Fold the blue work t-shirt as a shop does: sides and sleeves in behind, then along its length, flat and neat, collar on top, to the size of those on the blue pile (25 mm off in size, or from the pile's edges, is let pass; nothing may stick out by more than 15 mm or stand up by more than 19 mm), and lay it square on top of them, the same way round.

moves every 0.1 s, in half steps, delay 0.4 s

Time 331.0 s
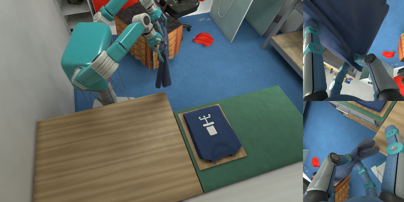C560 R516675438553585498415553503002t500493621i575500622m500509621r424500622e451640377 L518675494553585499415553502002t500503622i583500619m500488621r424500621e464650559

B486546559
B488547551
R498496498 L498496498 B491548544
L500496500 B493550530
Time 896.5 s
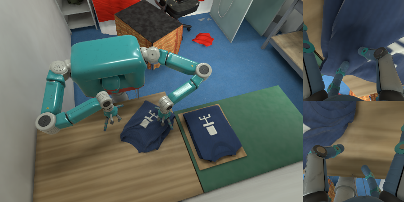C560 R442748362509599495413511548051t500468623i596500608m500532623r404500608e373698332 L522770370500600500419500442029t500521623i596500609m500479623r404500609e577700414

hold
hold
hold
hold
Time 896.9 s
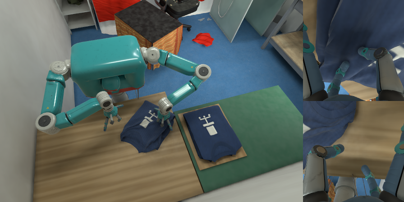C560 R442748362509599495413511548051t500468623i596500608m500532623r404500608e373698332 L521774370500600500419499442029t500521623i596500609m500479623r404500609e576701414

L498500500
L498504500502500498500
L500506500
L500506500
L498506502
L498506502
L500506500
L500504500
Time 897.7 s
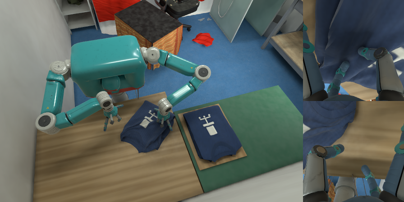C560 R442748362509599495413511548051t500468623i596500608m500532623r404500608e373698332 L521775370501600501419501442029t500521623i596500609m500479623r404500609e576702413

L500502502
L500498502 B500500500
hold
hold
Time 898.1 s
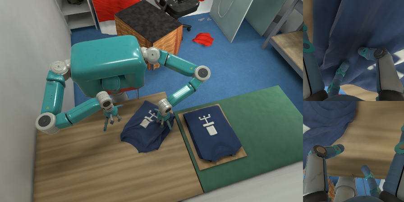C560 R442748362509599495413511548051t500468623i596500608m500532623r404500608e373698332 L521777370501600501419501442028t500521623i596500609m500479623r404500609e575703413

Lm500499501
hold
Lt500501499
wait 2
Lt500505500m500494501
L500498502t500515500m500484500
L503498504t500526499m500473499
L507498505t500531498m500462497
L507500505t500524500m500458494
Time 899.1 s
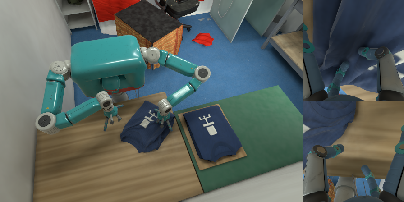C560 R442748362509599495413511548051t500468623i596500608m500532623r404500608e373698332 L521777370501600501419501442029t500522622i596500609m500479623r404500609e576703413

L505500505t500513501m500464493
L505498505500498500500t500504501m500474493
L505498505m500486496
L505498505m500496499
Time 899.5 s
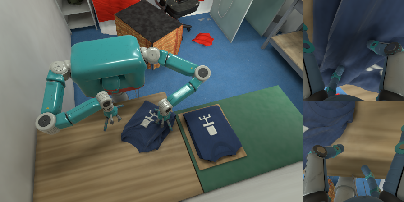C560 R442748362509599495413511548051t500468623i596500608m500532623r404500608e373698332 L522777370501600500419501442073t500546622i596500609m500459623r404500609e576703413

L505498505m500505503
L505500505t500491501m500521508r501500501
L505500505498500502500t500478500i497500502m500541507r504500503
L505498505t500466495i495500504m500558498r505500504
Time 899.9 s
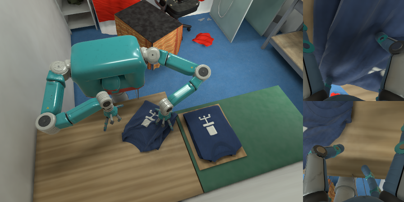C560 R442748362509599495413511548051t500468623i596500608m500532623r404500608e373698332 L523777371501600501419501441121t500558623i596500609m500423616r404500609e576703415

L505498505t500465491i495500504m500558487r505500504
L503500504i495500504m500540486r505500504
L505500503t500490496i495500504m500514493r505500504
L505498505t500488499i494500504m500505500r506500504
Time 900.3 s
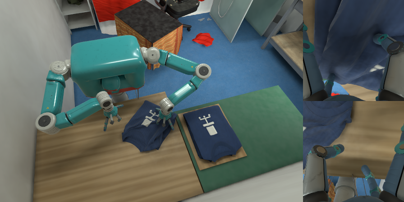C560 R442748362509599495413511548051t500468623i596500608m500532623r404500608e373698332 L524777372500600500419500441098t500550624i595500609m500439623r405500610e577702416

L505498505t500495503i494500504m500495505r506500504
L505498505t500498503i494500504m500494505r506500504
L507500505t500497502i494500503m500497504r506500503
L507500505t500496501i495500503r504500502
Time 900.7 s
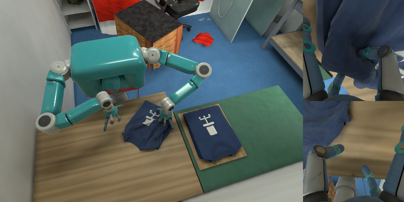C560 R442748362509599495413511548051t500468623i596500608m500532623r404500608e373698332 L525777373500600500419500441014t500518616i589500614m500490613r411500614e578702418

L505498505t500496501i498500501m500500502r501500500
L505500505i502500499m500499502r497500498
L507500505t500499500i505500497r494500497
L507500505t500499500i507500496m500499501r493500496
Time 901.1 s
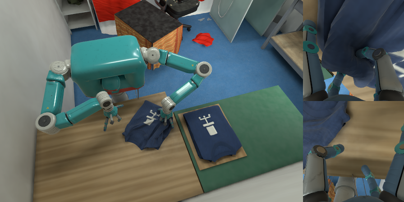C560 R442748362509599495413511548051t500468623i596500608m500532623r404500608e373698332 L526777373500600500419500441018t500515621i583500618m500484619r418500619e578701419

L505500507i507500495m500498501r494500496
L505500507t500499500i506500496r495500496
Lt500499500i505500496r495500497
Li504500497m500498501r496500497
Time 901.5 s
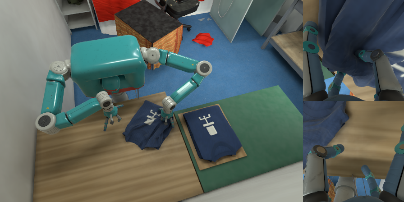C560 R442748362509599495413511548051t500468623i596500608m500532623r404500608e373698332 L528777374500600500419499441017t500514622i582500619m500483621r417500618e579700420

Li503500498r497500498
Li503500498r498500498
hold
Li501500499r499500499
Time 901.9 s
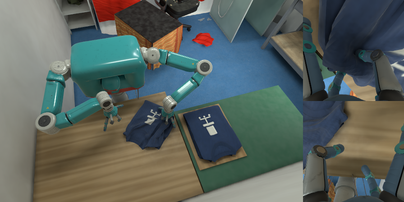C560 R442748362509599495413511548051t500468623i596500608m500532623r404500608e373698332 L528777375500600500419499441018t500514623i590500614m500483622r410500614e579700421

Li501500499
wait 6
Lr499500500
hold
hold
hold
Lr499500499
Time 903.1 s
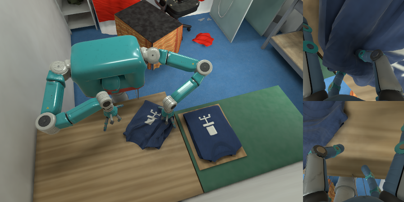C560 R442748362509599495413511548051t500468623i596500608m500532623r404500608e373698332 L528777375500600500419499441018t500514623i593500612m500483622r406500611e579700421

Lr498500498
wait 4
Lt500501500i503500497m500498501r498500498
Lt500504500m500496501
L500496502t500507500m500495501
L500490502t500508500m500495501r495500496
L500482502t500507500m500495501
L500476502m500495501
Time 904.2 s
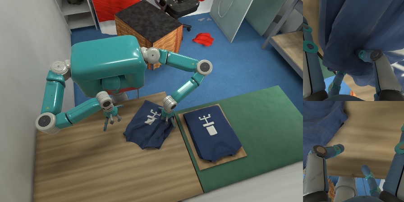C560 R442748362509599495413511548051t500468623i596500608m500532623r404500608e373698332 L528777375500600500419499441018t500514623i593500611m500483622r408500612e579700421

L500472500t500501500m500498500
L500466500
L500462500m500502500
L498462500t500495498i503500498m500508497r501500500
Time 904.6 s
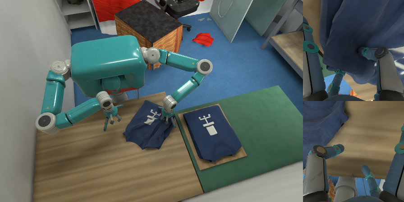C560 R442748362509599495413511548051t500468623i596500608m500532623r404500608e373698332 L529776375500600500419500441030t500523623i593500612m500478623r406500611e579699422

L498474500t500491496i499500500m500514494r503500503
Lt500500501i503500497m500498501r498500498
Lt500504502i503500497r497500497
L500498502
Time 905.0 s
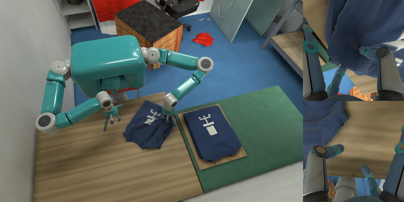C560 R442748362509599495413511548051t500468623i596500608m500532623r404500608e373698332 L529769375500600500419500441033t500524623i593500612m500477623r404500609e580695423

hold
Lm500499500
L500498500
L501494496500502498500
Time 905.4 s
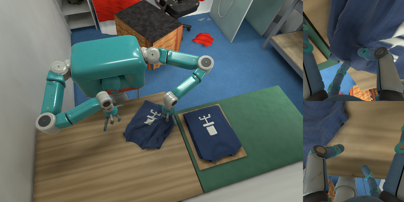C560 R442748362509599495413511548051t500468623i596500608m500532623r404500608e373698332 L529766375500600500419500441027t500521622i594500610m500480622r405500610e580693423

L502488488500506498500
L505482477500510500500
L507474467500514500500
L510468456500518500500
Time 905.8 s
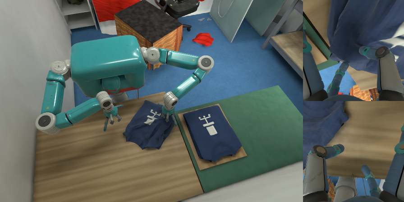C560 R442748362509599495413511548051t500468623i596500608m500532623r404500608e373698332 L529766375500600500419500441033t500523623i596500609m500477623r404500608e580693423

L510464448500520500500
L510466446500524500500
L508470446500526500500
L506476448500526500500
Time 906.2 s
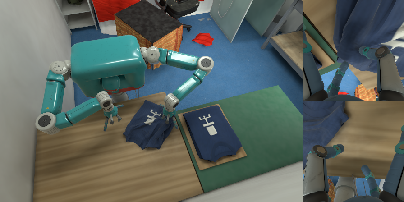C560 R442748362509599495413511548051t500468623i596500608m500532623r404500608e373698332 L530762369500600500414500449032t500523623i596500609m500477623r404500608e579692420

L505480451500528502500
L505482453501528504500
L505482453501526504500
L503484455500526502500
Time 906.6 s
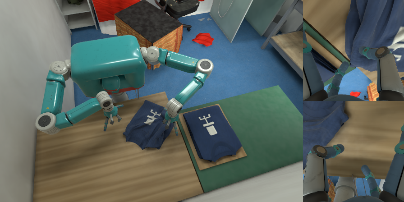C560 R442748362509599495413511548051t500468623i596500608m500532623r404500608e373698332 L532755355500600501405500468032t500523623i596500609m500477623r404500608e576692412

L504486457498528502500
L502486459499528504500
L500488462501528504500
L499490464500528502500
